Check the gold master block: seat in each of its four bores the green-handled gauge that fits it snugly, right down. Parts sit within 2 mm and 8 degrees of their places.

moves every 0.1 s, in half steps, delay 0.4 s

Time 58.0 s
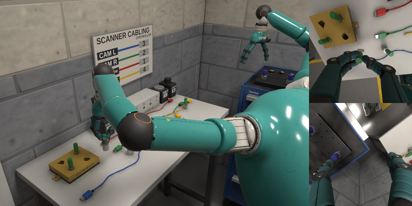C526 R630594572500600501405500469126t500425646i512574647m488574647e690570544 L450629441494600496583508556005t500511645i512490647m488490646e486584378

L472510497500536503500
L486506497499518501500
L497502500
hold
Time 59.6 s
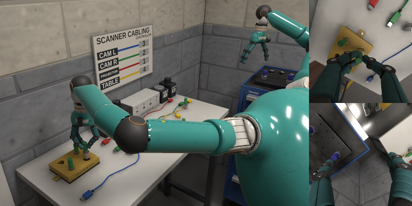C526 R630594572500600501405500469126t500425646i512574647m488574647e690570544 L433637439492600501599508490005t500511645i512490647m488490646e483587380

L500504500
hold
hold
hold
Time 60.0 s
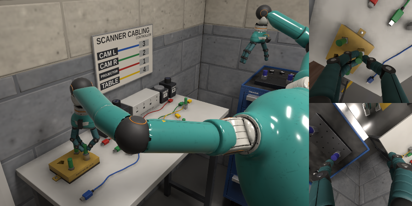C526 R630594572500600501405500469126t500425646i512574647m488574647e690570544 L433639438492600501599508490005t500511645i512490647m488490646e484587380

L500506500
L500514500
L501518501
L501518501
L499514501
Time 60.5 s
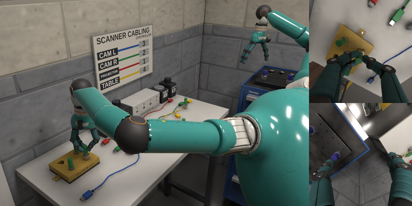C526 R630594572500600501405500469126t500425646i512574647m488574647e690570544 L433639438492600501599508490005t500511645i512490647m488490646e484587380

L499510501
hold
hold
hold
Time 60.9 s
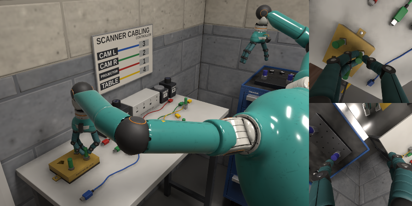C526 R630594572500600501405500469126t500425646i512574647m488574647e690570544 L433643439492600501599508490005t500511645i512490647m488490646e484587379

L500502500t500495498i500504498m500503499
L500500500t500499500i500500501m500500501
Lt500502500i500499500m500498500
Lt500503500i500497500m500497500
Lt500504499i500496499m500496499
L500498500t500507500i500492500m500492500
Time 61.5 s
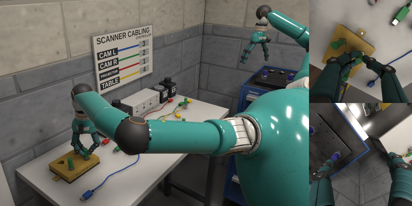C526 R630594572500600501405500469126t500425646i512574647m488574647e690570544 L433644439492600501599508490005t500512645i512489647m488489646e484587379

L500480500i500493500
L503460503m500495500
L511444517i500498500
L522438537
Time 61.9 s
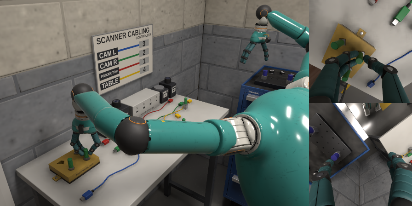C526 R630594572500600501405500469126t500425646i512574647m488574647e690570544 L433644439492600501599508490012t500515645i512486647m488486646e484587379

L535454561
L547480583
L553494591499494499500
L554498593500488500500
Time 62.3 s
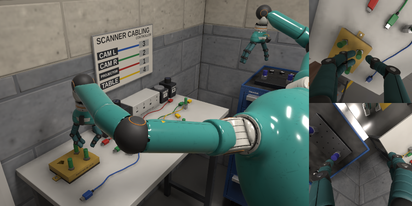C526 R630594572500600501405500469126t500425646i512574647m488574647e690570544 L434634441492600501599508490023t500521646i512481647m488480646e483588381

L553500594500478500500e482516573
Re500496497 L554502595499470499500e488498576
L553500594500466500500e495484578
L554500593500464500500e501480578
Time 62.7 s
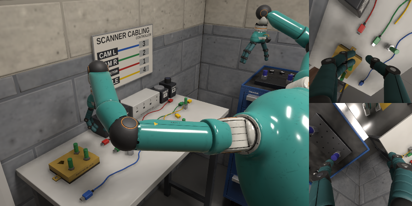C526 R630594572500600501405500469126t500425646i512574647m488574647e690570544 L445629460492600501599508493023t500521646i512481647m488480646e478594392

L554498593500464500500e505478582
L554502593500466500500e509482586
L554500593500466500500e516476585
L558500591500464500500e522476585
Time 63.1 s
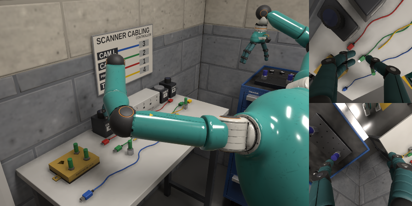C526 R630594572500600501405500469126t500425646i512574647m488574647e690570544 L457629481492600499598508516023t500521646i512481647m488480646e475595409

R500502500 L566500584500464500500e525486579
L573500577500466500500e529484575
L578500574500466500500e533484571
R500498500 L583498570501464501500e536488571
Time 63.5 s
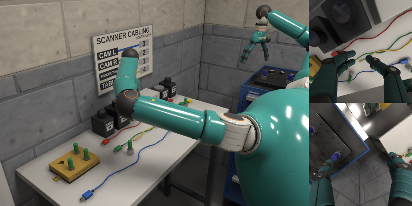C526 R630594572500600501405500469126t500425646i512574647m488574647e690570544 L469629501493600496591508542023t500521646i512481647m488480646e477590428

L583500567501464501500e539494568
L583502567500466500500
L583500567501466499500
L586500567501466499500
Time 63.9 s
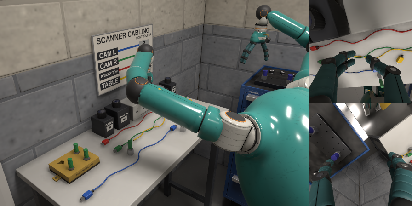C526 R630594572500600501405500469126t500425646i512574647m488574647e690570544 L486629518494600495576508564023t500521646i512481647m488480646e483586446

L586500567500474500500
L586500567500484500500
L584500566500492500500
L583500565
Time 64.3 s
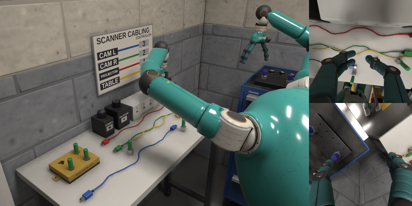C526 R630594572500600501405500469126t500425646i512574647m488574647e690570544 L505629533496600494556507582023t500521646i512481647m488480646e494585462

L580508565
L573514560
L550524540
L524528519
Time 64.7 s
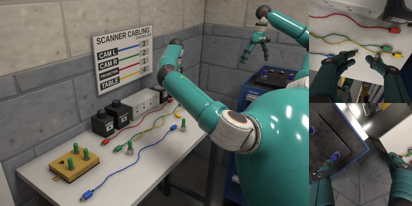C526 R630594572500600501405501469126t500425646i512574647m488574647e690570544 L524629548497600493547508588023t500521646i512481647m488480646e511585478

L506520506
hold
hold
hold
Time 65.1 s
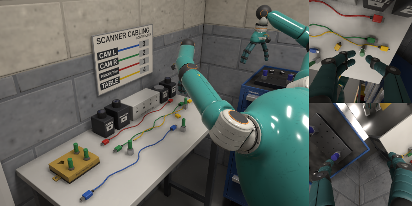C526 R630594572500600501405500469126t500425646i512574647m488574647e690570544 L537633559497600493547508588023t500521646i512481647m488480646e532587489

L499500501
hold
hold
hold
L504510499
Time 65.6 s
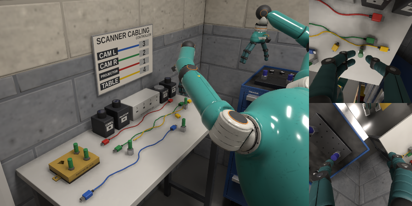C526 R630594572500600501405500469126t500425646i512574647m488574647e690570544 L538635559497600493547507588023t500521646i512481647m488480646e533588489

L509522497
L507536496
L506542497
L504536499
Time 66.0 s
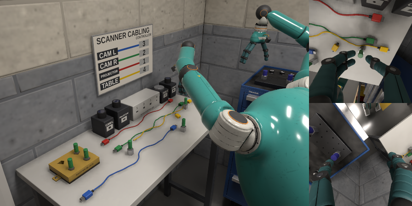C526 R630594572500600501405500469126t500425646i512574647m488574647e690570544 L538635559497600494547507588023t500521646i512481647m488480646e533588490

L501526499
L500512500
hold
hold
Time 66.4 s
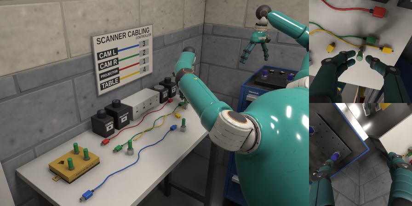C526 R630594572500600501405500469126t500425646i512574647m488574647e690570544 L539643559497600493547507588023t500521646i512481647m488480646e529591489

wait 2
L501500499t500495500i500505500m500505500
L503500497
Lt500495500i500505500
Lt500495500i500506500m500505500
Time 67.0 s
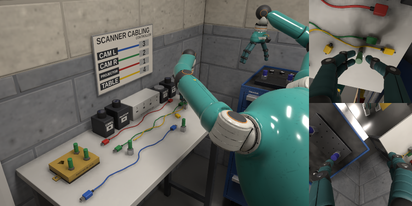C526 R630594572500600501405500469126t500425646i512574647m488574647e690570544 L539645559497600494547507588023t500521646i512481647m488480646e528593489

Lt500495500i500505500m500505500
Lt500495500i500506500
Lt500499500i500501500m500505500
Lt500498499i500502499m500501500
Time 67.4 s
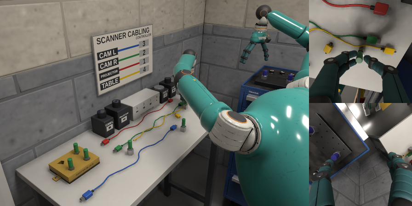C526 R630594572500600501405500469126t500425646i512574647m488574647e690570544 L540645558497600494547507588014t500516646i512485647m488485646e528593489

Lt500494498i500505498m500503499
Lt500490496i500508497m500505498
hold
L501492499m500506497
L501480499
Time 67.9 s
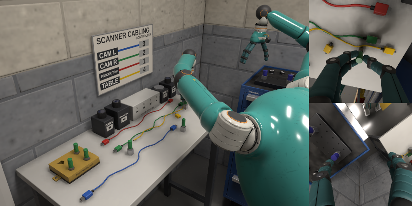C526 R630594572500600501405500469126t500425646i512574647m488574647e690570544 L540645558497600494547507588008t500513646i512488647m488489647e528593489

L500462500
L500450500
L500456500
L500472500t500490496i500508497m500507498
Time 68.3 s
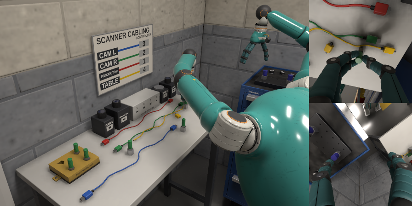C526 R630594572500600500405500469126t500425646i512574647m488574647e690570544 L540644558497600493547507588005t500511646i512489647m488489646e528593489

L500488500t500489495i500509496m500508497
hold
hold
L500480497500502500500
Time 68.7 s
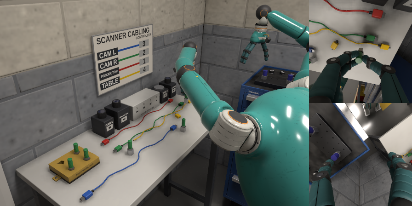C526 R630594572500600501405500469126t500425646i512574647m488574647e690570544 L540635558497600494547507588005t500511646i512489647m488489646e530588489

L494460491500506500500
L472448474500510500500
L450446454500516500500
L431456438501518501500e404468442
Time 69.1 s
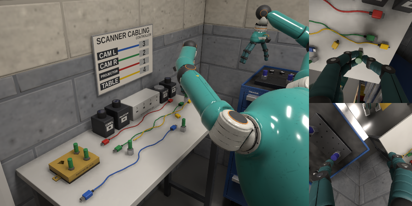C526 R630594572500600500405500469126t500425646i512574647m488574647e690570544 L540634558497600493547507588004t500511645i512490647m488489646e531587489

L424474428500518500500e402470431
L423490424499518499500e406484427
L422496426499520499500e417482421
L422498426499520499500e429484421
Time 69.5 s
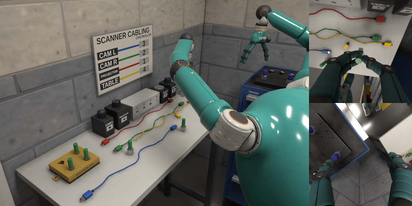C526 R630594572500600500405500469126t500425646i512574647m488574647e690570544 L532623551496600494555507583004t500511645i512490647m488489646e523582484

L423498424500518500500e434492419
L422500426500518500500e440502419
L420500424497520500500e450502420
L420500424497520500500
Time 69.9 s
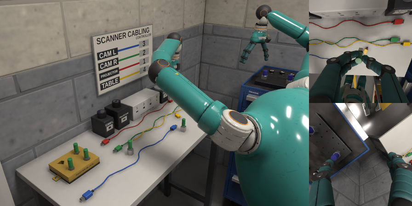C526 R630594572500600501405500469126t500425646i512574647m488574647e690570544 L515621534495600495567507574004t500511645i512490647m488489646e502576468

L422500426500518500500
L422500426500518500500
L422498426500518500500
L422500426500520500500
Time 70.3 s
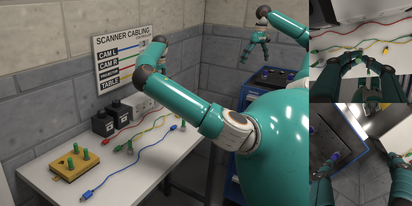C526 R630594572500600500405500469126t500425646i512574647m488574647e690570544 L497621517494600495577507563004t500511645i512490647m488489646e489576450

L422500426500520500500i500508497m500509496
L423500424499518499500e489504429
L423498424499518501500e495500432
L422500426499520501500
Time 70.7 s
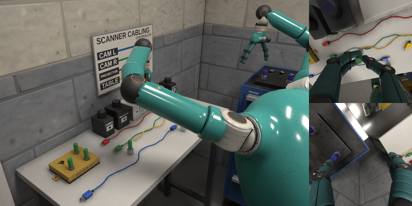C526 R630594572500600500405500469126t500425646i512574647m488574647e690570544 L479620501494600497585507551004t500511645i512490647m488489646e481578432

L422500426500520500500
L422498426500518500500
L423500424500518500500
L423500424500520500500
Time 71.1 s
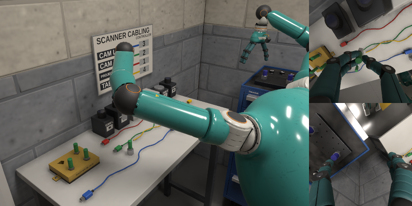C526 R630594572500600500405500469126t500425646i512574647m488574647e690570544 L462621484493600497592508538004t500511645i512490647m488489646e478579415

L423500427501520501500
L422500426501518501500
L422500426500520500500
L423504427499520501500e504500487
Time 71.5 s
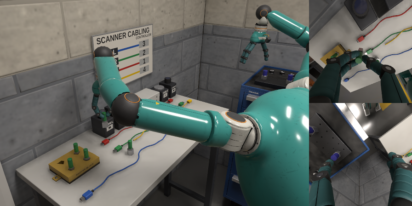C526 R630594572500600501405500469126t500425646i512574647m488574647e690570544 L444621467493600498597507524004t500511645i512490647m488489646e478582404

L424510428500520503500e500500494
L427522431501518501500e497508500
L436536437500516500500e497510506
L459540461499514501500
